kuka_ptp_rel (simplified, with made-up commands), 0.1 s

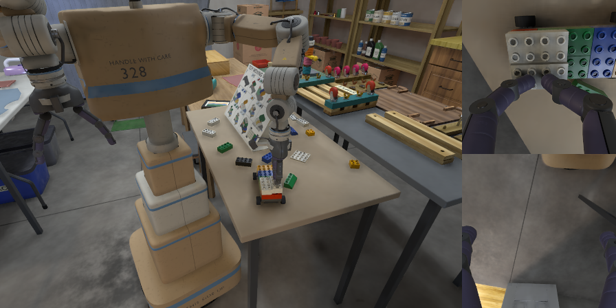R joints -41 144 58 126 -67 30 85, 319 -261 306, 0 0 -100, 0 100 0, 126, tips 0 -74 146, 0 74 147. L joints 92 23 -114 81 -66 4 119, 438 232 92, 2 -1 -100, -87 49 -2, 6, tips 0 10 147, 0 -12 148. Torso joints 529. Base. Camera 934 -205 604, -73 41 -54, 50 86 -3

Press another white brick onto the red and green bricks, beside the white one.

L: PTP_REL {A1 -0.13, A2 0.06, A3 -0.07, A4 -0.17, A5 0.13, A6 -0.04, A7 -0.20}
L: GRIP(0.0)
